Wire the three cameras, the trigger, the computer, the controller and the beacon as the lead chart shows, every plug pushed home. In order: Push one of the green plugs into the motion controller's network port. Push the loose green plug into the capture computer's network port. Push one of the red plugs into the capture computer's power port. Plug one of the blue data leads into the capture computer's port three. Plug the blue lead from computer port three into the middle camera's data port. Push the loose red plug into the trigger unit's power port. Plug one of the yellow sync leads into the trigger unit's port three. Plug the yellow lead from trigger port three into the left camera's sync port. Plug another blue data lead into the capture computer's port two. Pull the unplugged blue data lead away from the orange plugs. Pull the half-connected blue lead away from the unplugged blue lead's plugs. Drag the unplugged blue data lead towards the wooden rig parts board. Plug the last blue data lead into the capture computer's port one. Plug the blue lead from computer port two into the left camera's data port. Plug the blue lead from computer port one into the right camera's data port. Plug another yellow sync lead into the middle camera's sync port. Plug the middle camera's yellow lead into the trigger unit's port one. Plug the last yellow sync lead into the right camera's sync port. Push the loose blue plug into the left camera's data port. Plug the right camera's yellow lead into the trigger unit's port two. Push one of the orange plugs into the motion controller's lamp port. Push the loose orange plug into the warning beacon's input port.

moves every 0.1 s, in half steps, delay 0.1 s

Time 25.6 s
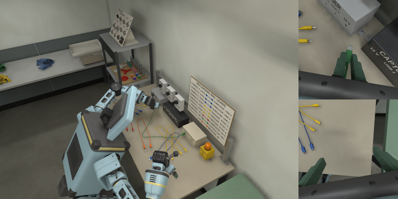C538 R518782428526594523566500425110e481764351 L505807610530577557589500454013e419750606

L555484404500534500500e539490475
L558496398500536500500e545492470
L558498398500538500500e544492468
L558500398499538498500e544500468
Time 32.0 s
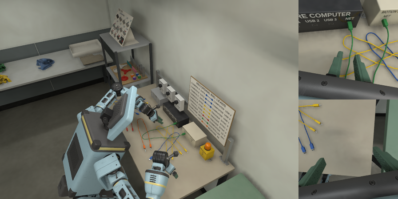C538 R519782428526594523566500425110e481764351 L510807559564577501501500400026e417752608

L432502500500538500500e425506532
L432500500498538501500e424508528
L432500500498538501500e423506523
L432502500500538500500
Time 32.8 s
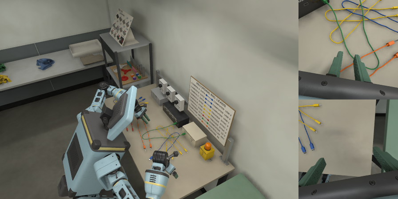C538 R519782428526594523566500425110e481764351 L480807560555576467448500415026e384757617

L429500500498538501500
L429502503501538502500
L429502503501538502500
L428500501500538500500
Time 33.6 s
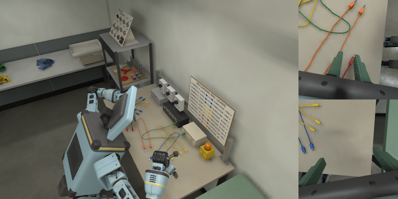C538 R519782428526594523566500425110e481764351 L449807561529576443411501455026e360766615

L422532503500524503500
L442530502500516503500
L466518500500510500500
L487508500
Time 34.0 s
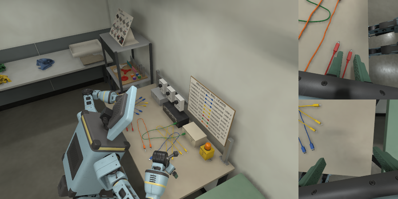C538 R518782428526594523566500425110e481764351 L437812561521577439406500467026e351769613

L496504501
hold
hold
L500518494501506502500
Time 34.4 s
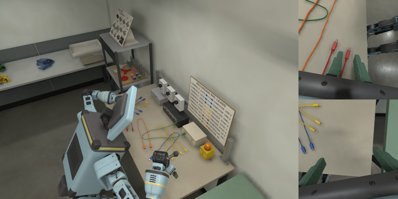C538 R519782428526594523566500425110e481764351 L436813561521577439405500468026e350769612

L501536492501510502500
L502542490498512501500
L502538490500510500500
L501532492500506500500
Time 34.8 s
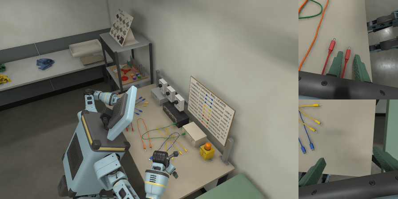C538 R519782428526594523566500425110e481764351 L437820560516577438403499475026e353769614

L501526492
L502520493500502500500
L502518493
hold
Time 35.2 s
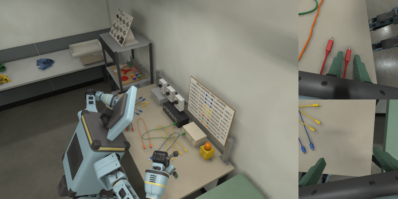C538 R519782428526594523566500425110e481764351 L437826558514577437403499477026e357770615

L499504498
L499504498500500500474
hold
hold
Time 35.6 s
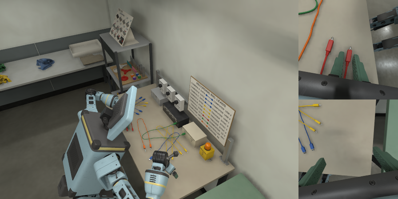C538 R519783428526594523566500425110e481764351 L437826558515576437403500477010e356770615

hold
hold
hold
L505484503501496502500
L513462510501492502500
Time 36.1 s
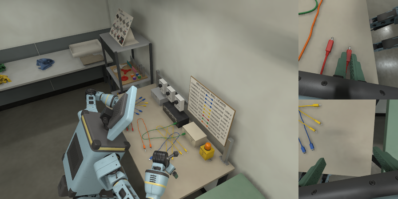C538 R519783428526594523566500425110e481764351 L437825558515577438403500476010e356770615

L524434516500486500500
L535416523500482500500
L546418529500474500500
L554432533500468500500
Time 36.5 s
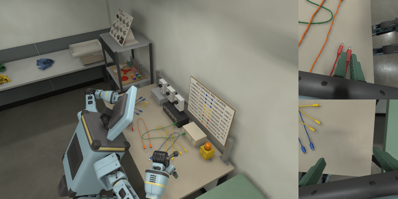C538 R519782428526594523566500425110e481764351 L444809563524577441407500463010e357767615

L555458534499466498500
L555482534499464498500
L554496536500462500500
L554500536500462500500
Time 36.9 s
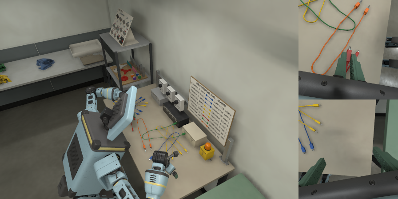C538 R519782428526594523566500425110e481764351 L456803570538577449420499440010e360766616

L554500536500462500500
Re502500499 L551500535502462499500e518488503
L551500535502464499500
L551500535502464499500
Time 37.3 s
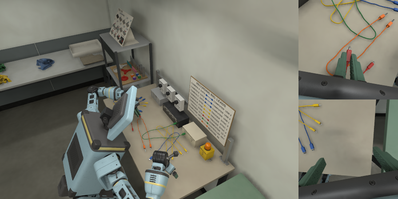C538 R519782428526594523566500425110e481764351 L468803577551577461440500420010e365764617

L551502535500462500500
L552500537500462500500
L551500535500462500500
L549500537502462499500
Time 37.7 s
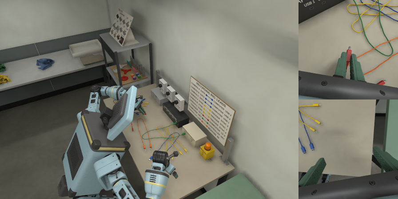C538 R519782428526594523566500425110e481764351 L479803585559577477464499407010e372763617

L549500537502464499500
L549500537500464500500e543484501
L548500535500462500500e543484501
L548498538502462499500e544488499
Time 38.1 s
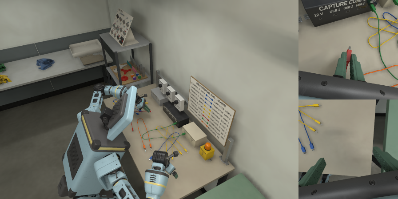C538 R519782428526594523566500425110e481764351 L490803592564577494491499400010e381760618

L547502536500462500500e550488497
L547500536500462500500
L547500536500462500500
L547502536500464500500
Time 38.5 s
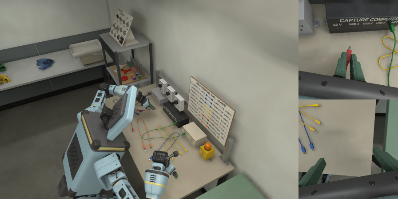C538 R519782428526594523566500425110e481764351 L499803599563577509515499401010e389758617

L547502536502464499500
L545510535502464499500
L537538529500474500500e551508489
L527564519501486502500e536514490
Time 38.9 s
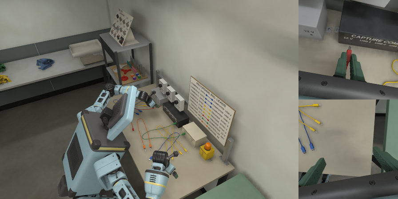C538 R519783428526594522566500425110e481764351 L509807607558577526542499409010e404758614

L515560511
L508538504500498500500
L503516500
hold
